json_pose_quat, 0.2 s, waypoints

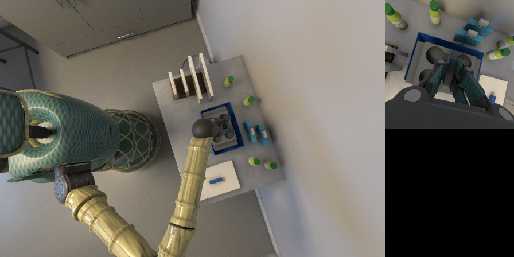R 740 -42 202, 44 8 -89, 19 -98 1, 13. Base. Camera 599 -111 1154, 0 8 -100, 99 -12 -1
{"arm": {"position": [0.740, -0.042, 0.202], "rotation": [0.019, -0.968, -0.094, -0.230], "gripper": 0.013}, "base": [0.000, 0.000, 0.000]}

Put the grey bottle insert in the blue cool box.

{"arm": {"position": [0.756, -0.041, 0.199], "rotation": [0.018, -0.968, -0.091, -0.233], "gripper": 0.000}}
